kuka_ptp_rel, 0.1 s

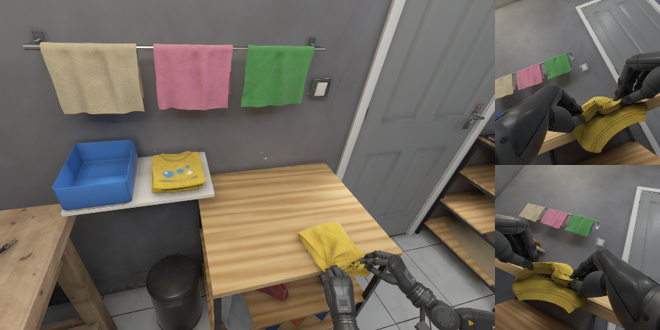R joints 12 56 -56 117 -97 -39 145, 429 -138 28, 74 52 -43, 46 7 88, 0, tips 15 41 125, 22 52 126, 4 48 124, -12 47 122, -28 49 109. L joints 49 25 -105 113 -65 -86 113, 415 -30 27, 83 -35 -43, -47 -3 -88, 0, tips 14 -41 125, 22 -49 125, 3 -50 126, -13 -47 122, -28 -49 109. Torso joints 235. Base. Camera 62 390 731, 78 -24 -58, -25 -97 6

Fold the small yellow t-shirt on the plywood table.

R: PTP_REL {A1 -0.47, A2 -0.12, A3 0.11, A4 0.25, A5 0.39, A6 -0.46, A7 -0.80}
R: GRIP(0.3)
L: PTP_REL {A1 -0.04, A2 -0.06, A3 0.00, A4 0.03, A5 -0.02, A6 -0.05, A7 -0.09}
